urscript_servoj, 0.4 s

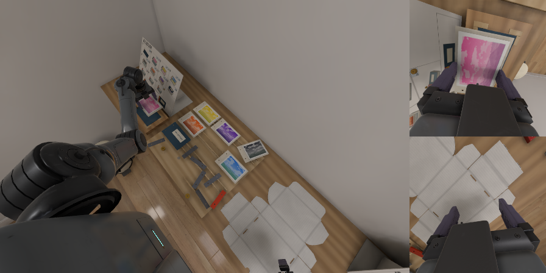R joints -42 3 13 136 -3 -78 31, 251 -356 131, 27 -20 -94, -56 -83 2, 94. L joints 16 22 61 69 -36 -98 -120, 334 690 114, -1 0 -100, -100 5 1, 91. Torso joints 577. Base. Head 47 66. Camera 201 43 867, 28 30 -91, 73 -68 0
servoj([-0.7346, 0.0470, 0.2221, 2.3760, -0.0487, -1.3625, 0.5381]) # right
rq_move(0) # right
servoj([0.2857, 0.3848, 1.0698, 1.2110, -0.6306, -1.7097, -2.0985]) # left
rq_move(8) # left
set_torso([0.577])
set_base([0.000, 0.000, 0.0000])
set_head([0.8190, 1.1516])

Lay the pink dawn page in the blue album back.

servoj([-0.7342, 0.0486, 0.2208, 2.3758, -0.0481, -1.3627, 0.5393]) # right
servoj([0.2639, 0.3564, 1.1264, 1.2651, -0.6576, -1.7320, -2.1195]) # left
rq_move(33) # left
set_base([0.000, 0.000, -0.0003])
set_head([0.8179, 1.1517])
